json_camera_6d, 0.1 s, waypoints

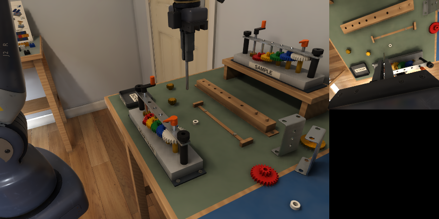R 60 -141 610, 6 85 52, 43 45 -79, 6. Base. Camera 1215, -6 -85 -52
{"arm": {"position": [0.060, -0.141, 0.610], "rotation": [0.903, -0.270, 0.335, 0.426, 0.446, -0.787], "gripper": 0.006}, "base": [0.000, 0.000, 0.000]}

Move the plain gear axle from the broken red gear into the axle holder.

{"arm": {"position": [0.128, -0.150, 0.641], "rotation": [0.906, -0.269, 0.326, 0.417, 0.450, -0.790], "gripper": 0.004}, "base": [0.001, 0.001, -0.001]}
